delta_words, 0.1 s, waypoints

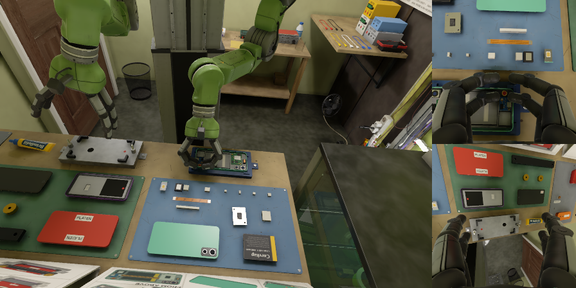R -290 348 405, -32 94 -10, -95 -31 5, 126, tips 18 -74 147, 18 74 147, -18 74 147, -18 -74 147. L -12 522 422, -3 88 -47, -100 0 6, 12, tips 18 14 131, 18 -14 131, -18 -14 131, -18 15 131. Base. Camera 550, 5 71 70, 100 -7 0

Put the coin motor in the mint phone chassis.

R right 0t500500500i500500500m500500500r500500500 L up 7 near 1 tipnear 1 open 1t500499500i500501500m500501500r500500500 B500500500
